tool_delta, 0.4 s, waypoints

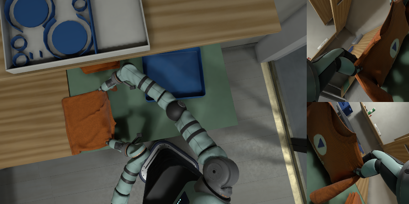R -253 1068 191, -39 92 1, -79 -33 -51, 0, tips 10 38 103, 18 41 104, 5 46 106. L -204 1068 -80, -34 94 7, 92 34 -18, 0, tips 12 -39 102, 19 -46 105, 4 -46 104. Base. Camera 1244, 0 99 11, 100 0 0

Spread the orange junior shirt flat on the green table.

R500498499500500500500t507529482i497480487m499486492 L501502499500500500500t505472482i497523487m501510494 B500500500
